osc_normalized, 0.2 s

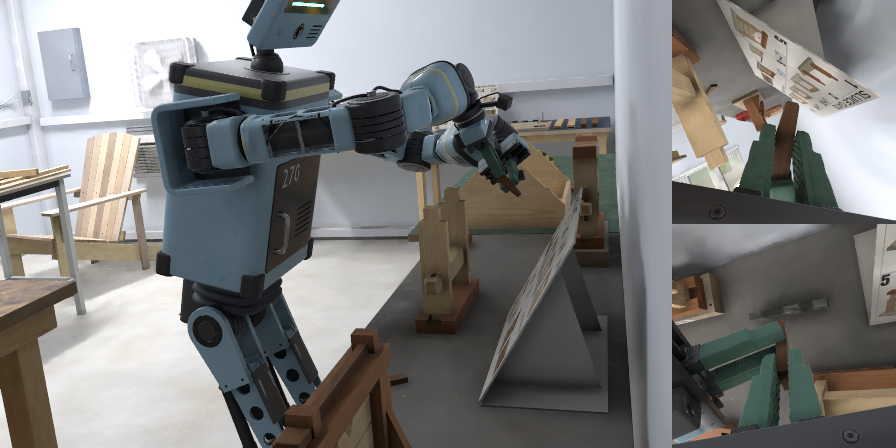R 517 81 288, 37 22 -90, 4 -97 -22, 9. L 537 99 255, 20 -89 -40, 78 -10 62, 16. Base. Camera 739 -1560 561, -33 92 -22, 94 32 -9

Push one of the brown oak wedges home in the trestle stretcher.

[0.000, 0.000, 0.000, 0.000, 0.000, 0.000, 1.00, 0.000, 0.000, 0.000, 0.000, 0.000, 0.000, 0.39, 0.000, 0.000, 0.000]
